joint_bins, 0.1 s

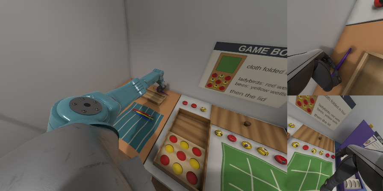R joints 76 18 -44 103 34 -110 50, 571 -101 207, 0 0 -100, 100 0 0, 96, tips 15 -12 123, 21 106 124, 4 106 125. L joints 69 42 -27 30 42 -56 -18, 617 604 -2, -15 19 -97, -98 -17 12, 1, tips 18 -34 106, 19 -56 107, 7 -45 65. Torso joints 239. Base. Head 60 38. Camera 139 74 505, 39 68 -62, 86 -50 0

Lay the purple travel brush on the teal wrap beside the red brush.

128 128 128 128 128 128 128 255 128 128 128 128 128 128 128 128 128 127 129 128 131 128 126 130 1 128 128 128 128 128 128 128 128 128 128 128 128 128 128 128
